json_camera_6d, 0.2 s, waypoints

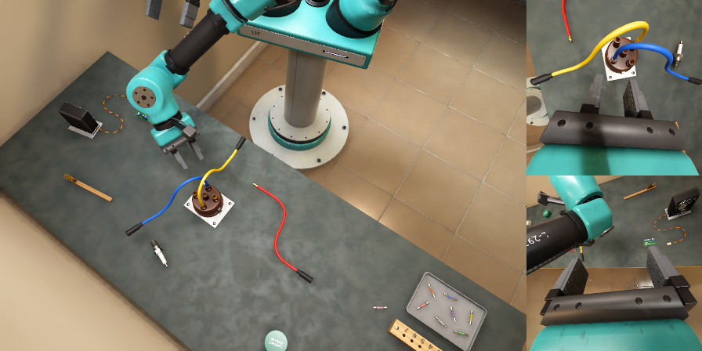R -224 -378 864, -28 93 25, -87 -35 34, 94. L -182 -43 898, 37 77 52, -82 53 -22, 34. Camera 938, -2 -40 -92
{"right": {"position": [-0.224, -0.378, 0.864], "rotation": [-0.406, 0.117, -0.906, -0.870, -0.355, 0.344], "gripper": 0.094}, "left": {"position": [-0.182, -0.043, 0.898], "rotation": [0.446, 0.339, -0.828, -0.816, 0.534, -0.221], "gripper": 0.034}}

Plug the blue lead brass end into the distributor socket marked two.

{"right": {"position": [-0.224, -0.378, 0.864], "rotation": [-0.406, 0.117, -0.906, -0.870, -0.354, 0.344], "gripper": 0.094}, "left": {"position": [-0.197, -0.051, 0.888], "rotation": [0.446, 0.339, -0.828, -0.815, 0.536, -0.220], "gripper": 0.050}}
